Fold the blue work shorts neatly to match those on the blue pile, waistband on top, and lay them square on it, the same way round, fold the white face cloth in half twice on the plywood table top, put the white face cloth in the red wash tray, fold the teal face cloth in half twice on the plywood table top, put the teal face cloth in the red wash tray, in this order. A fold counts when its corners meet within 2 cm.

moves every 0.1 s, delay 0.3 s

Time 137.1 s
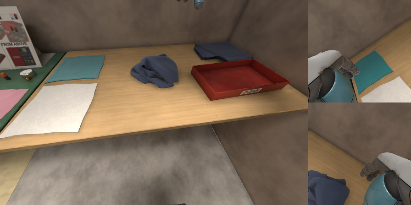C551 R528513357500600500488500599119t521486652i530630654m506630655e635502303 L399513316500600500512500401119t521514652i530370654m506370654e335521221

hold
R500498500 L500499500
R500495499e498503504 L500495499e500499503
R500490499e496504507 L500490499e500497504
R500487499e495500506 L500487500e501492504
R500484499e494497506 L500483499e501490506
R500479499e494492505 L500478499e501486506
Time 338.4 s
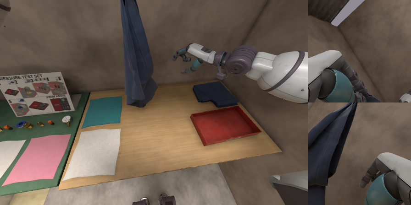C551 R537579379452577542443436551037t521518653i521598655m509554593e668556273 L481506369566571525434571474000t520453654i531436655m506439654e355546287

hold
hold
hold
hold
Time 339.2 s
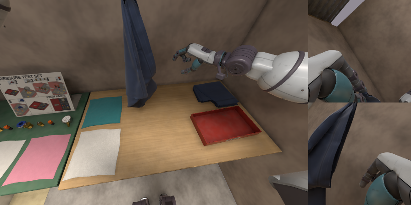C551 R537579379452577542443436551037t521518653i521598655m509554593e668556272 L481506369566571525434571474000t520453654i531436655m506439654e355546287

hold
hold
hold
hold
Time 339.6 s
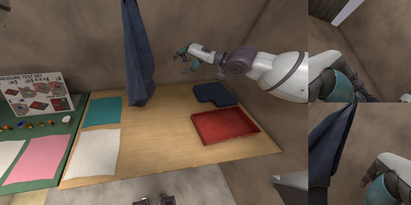C551 R537579379452577542443436551037t521518653i521598655m509554593e668556273 L481506369566571525434571474000t520453654i531436655m506439654e355546287

hold
hold
hold
hold
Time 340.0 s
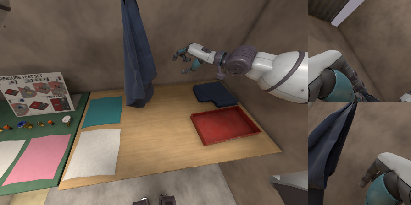C551 R537579379452577542443436551037t521518653i521598655m509554593e668556272 L481506369566571525434571474000t520453654i531436655m506439654e355546287

hold
hold
hold
hold
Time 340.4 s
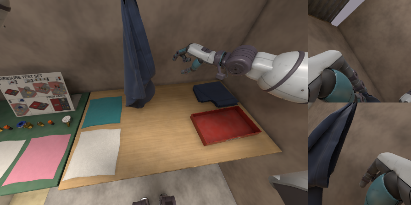C551 R537579379452577542443436551037t521518653i521598655m509554593e668556273 L481506369566571525434571474000t520453654i531436655m506439654e355546287

hold
hold
hold
hold
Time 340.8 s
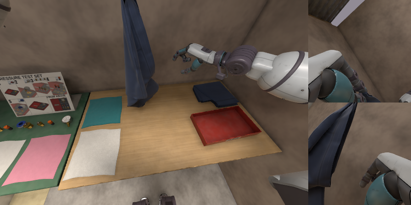C551 R537579379452577542443436551037t521518653i521598655m509554593e668556273 L481506369566571525434571474000t520453654i531436655m506439654e355546287

hold
hold
hold
hold
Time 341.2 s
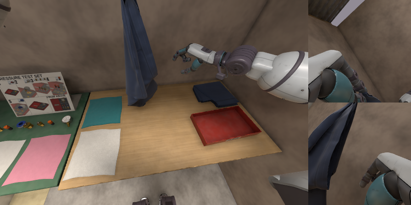C551 R537579379452577542443436551037t521518653i521598655m509554593e668556273 L481506369566571525434571474000t520453654i531436655m506439654e355546287

hold
hold
hold
hold
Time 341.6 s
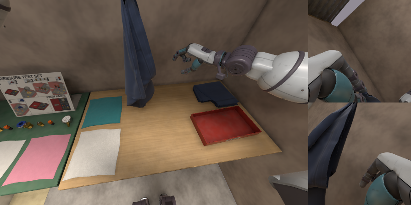C551 R537579379452577542443436551037t521518653i521598655m509554593e668556273 L481506369566571525434571474000t520453654i531436655m506439654e355546287

hold
hold
hold
hold
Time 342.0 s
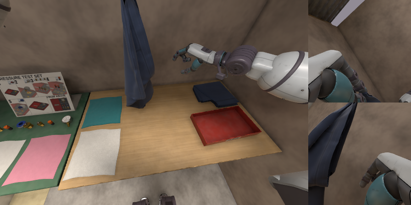C551 R537579379452577542443436551037t521518653i521598655m509554593e668556273 L481506369566571525434571474000t520453654i531436655m506439654e355546287

hold
hold
hold
hold
